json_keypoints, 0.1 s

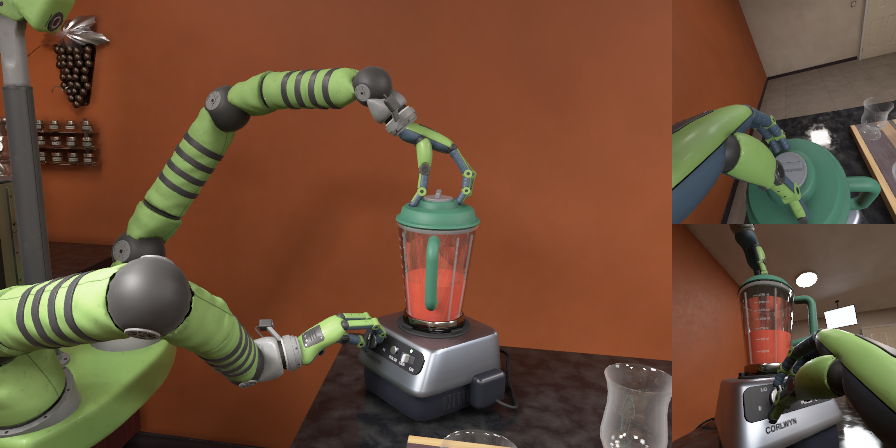R 637 79 124, 65 66 -38, 62 -18 76, 24, tips 14 21 146, 24 59 143, 6 60 143. L 753 137 399, 12 -24 -96, -96 -29 -4, 73, tips 16 4 144, 23 -83 144, 7 -84 142. Camera 819 -1052 619, -21 95 -22, 98 22 0
{"right": {"points": [558.9, -0.4, 168.8, 622.8, 83.0, 106.8, 650.2, 75.3, 140.4], "thumb": [14.0, 20.6, 146.5], "index": [23.8, 59.0, 143.4], "middle": [5.5, 60.2, 143.1]}, "left": {"points": [738.8, 165.9, 514.4, 708.5, 123.5, 396.8, 797.0, 150.2, 400.8], "thumb": [16.3, 3.9, 144.3], "index": [23.5, -83.1, 143.8], "middle": [7.0, -84.2, 142.4]}}

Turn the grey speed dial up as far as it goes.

{"right": {"points": [559.7, -0.6, 167.5, 626.9, 87.5, 119.2, 648.9, 70.3, 127.1], "thumb": [18.5, 46.4, 146.0], "index": [21.2, 45.4, 138.4], "middle": [5.5, 54.0, 140.9]}, "left": {"points": [739.4, 165.2, 503.1, 714.1, 125.2, 386.2, 788.3, 147.7, 388.2], "thumb": [15.4, -0.3, 145.4], "index": [22.6, -77.2, 143.0], "middle": [6.2, -80.1, 143.0]}}
